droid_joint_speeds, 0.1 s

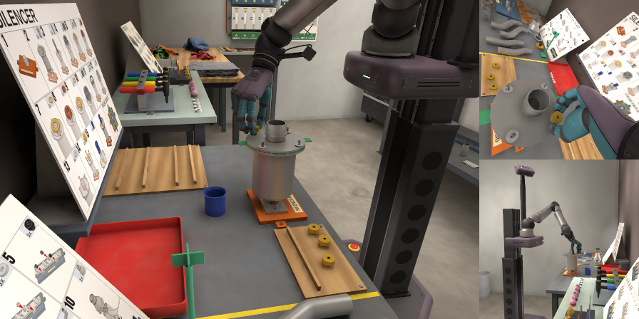R joints -59 61 -62 123 -63 -66 59, 452 140 198, -1 0 -100, 67 74 0, 27, tips 15 25 124, 24 67 125, 6 68 125, -10 40 66, -21 39 60. Torso joints 783. Base. Camera 600 894 469, -14 -90 -42, -99 14 2

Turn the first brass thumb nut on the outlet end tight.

[0.15, 0.04, 0.01, -0.24, -0.10, 0.01, 0.13, 0.71, 0.000, 0.000, 0.000, 0.000, 0.000, 0.000, 0.000, 0.000, 0.000, 0.000, 0.000, 0.000, 0.000, 0.000, 0.000, 0.000, 0.000, 0.000, 0.00]
